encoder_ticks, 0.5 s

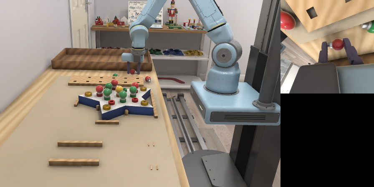R joints 32 31 28 125 -36 35 -75, 461 -72 799, 0 0 -100, 99 -13 0, 37. Torso joints 409. Base. Camera 493 1129 1181, -4 -92 -38, -100 3 3
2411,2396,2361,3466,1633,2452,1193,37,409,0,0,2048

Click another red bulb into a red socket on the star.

2210,2423,2310,3301,1690,2585,1473,0,409,0,0,2048
